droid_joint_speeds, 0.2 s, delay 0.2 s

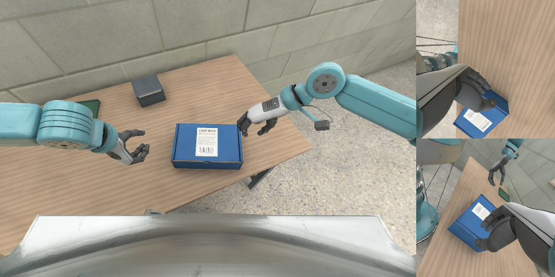R joints 58 52 -64 113 91 -62 -38, 393 -141 158, 0 3 -100, 3 100 3, 30, tips 15 25 124, 21 69 125, 4 69 125. L joints 94 64 -114 142 57 -61 -108, 362 200 161, 75 -29 -60, 62 -2 79, 27, tips 15 -26 125, 21 -68 125, 4 -67 126. Torso joints 356. Base. Head 0 60. Camera 119 0 595, 50 0 -87, 0 -100 0

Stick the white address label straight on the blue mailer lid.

[-0.01, 0.12, 0.08, -0.07, 0.16, -0.07, -0.19, 0.70, 0.000, 0.000, 0.000, 0.000, 0.000, 0.000, 0.000, 0.000, 0.000, 0.00, 0.00, 0.00, 0.00, 0.00, 0.00, 0.00, 0.72, 0.000, 0.000, 0.000, 0.000, 0.000, 0.000, 0.000, 0.000, 0.000, 0.000, 0.000, 0.000, 0.00, 0.00, 0.00]
